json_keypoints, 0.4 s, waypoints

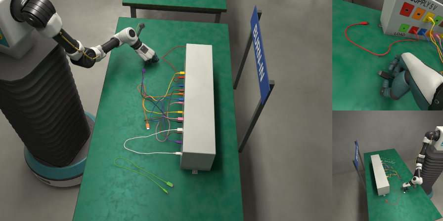R 459 -445 -2, 28 -4 -96, -17 -99 0, 16, tips 17 25 106, 17 69 108, 6 43 74, -10 41 66, -21 40 59. Base. Camera -711 -1036 1344, 53 22 -82, 42 -91 3
{"arm": {"points": [425.0, -439.9, 113.1, 461.8, -427.5, -1.9, 455.8, -462.9, -2.0], "thumb": [17.4, 25.2, 106.1], "index": [17.1, 68.8, 107.9], "middle": [6.1, 43.4, 74.0], "ring": [-9.6, 40.6, 65.6], "little": [-21.0, 39.6, 59.3]}, "base": [0.0, 0.0, 0.000]}

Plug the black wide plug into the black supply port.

{"arm": {"points": [423.8, -439.7, 105.7, 460.6, -429.2, -9.1, 455.2, -461.2, -9.2], "thumb": [17.4, 29.3, 106.5], "index": [17.3, 64.6, 108.2], "middle": [6.7, 43.8, 74.5], "ring": [-9.6, 40.3, 64.9], "little": [-20.8, 39.6, 59.3]}}
